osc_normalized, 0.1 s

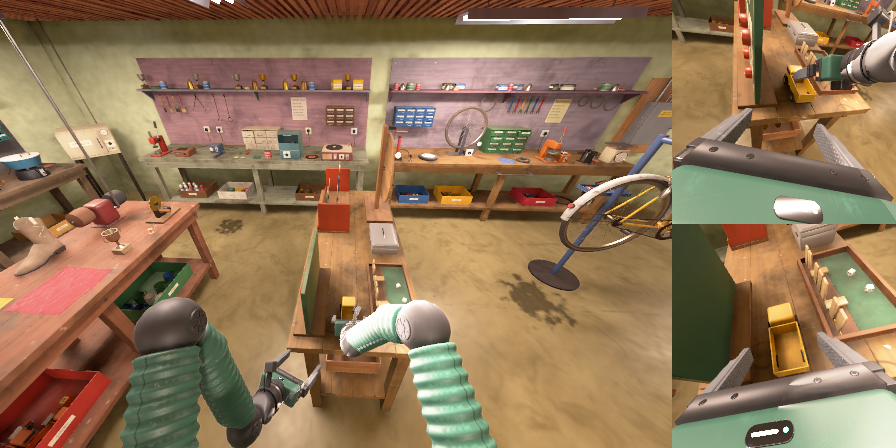R 649 -55 1014, 72 -3 -69, -4 -100 0, 110. L 465 112 1065, 74 -34 -57, -41 -91 1, 105. Base. Head 0 35. Camera 123 1 1860, 82 0 -57, 0 -100 0

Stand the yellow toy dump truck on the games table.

[-0.067, 0.005, 0.084, 0.000, 0.000, 0.000, -1.00, 0.000, 0.000, 0.000, 0.000, 0.000, 0.000, -0.92, 0.000, 0.000, 0.000, 0.000, 0.000]
